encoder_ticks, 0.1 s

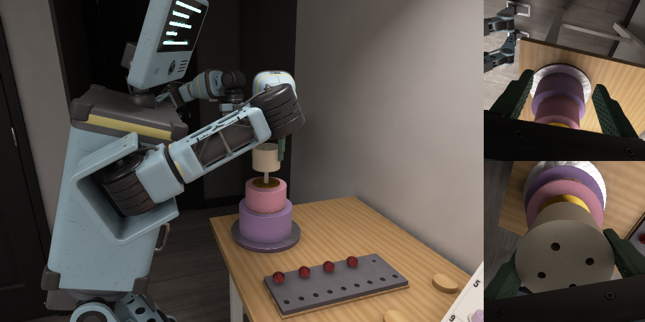R joints 131 6 -95 85 114 -90 39, 435 40 1148, 0 0 -100, 62 -78 0, 89. L joints 130 64 -90 114 113 -97 -36, 403 287 1155, 0 -16 -99, 100 0 0, 70. Torso joints 472. Base. Camera 72 -913 1478, 27 91 -33, 96 -29 -1
3544,2111,966,3012,3346,1027,2496,89,3527,2772,1022,3345,3335,949,1634,70,472,0,0,2048

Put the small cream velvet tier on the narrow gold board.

3539,2112,964,3016,3341,1032,2498,87,3526,2772,1021,3345,3335,950,1634,70,473,0,0,2048
